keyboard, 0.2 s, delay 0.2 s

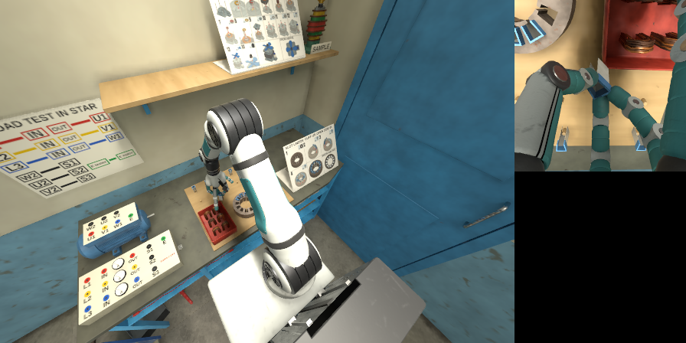R -199 756 520, 3 99 -12, -96 7 28, 15, tips 0 -17 147, 95 -31 143, 9 13 146, -8 12 146, -94 -30 143. Base. Camera 886, 0 75 66, 100 0 0

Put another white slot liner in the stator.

> d23 f11 s4 k1 q7 l1 x15 index -2 0 1 little 3 1 1
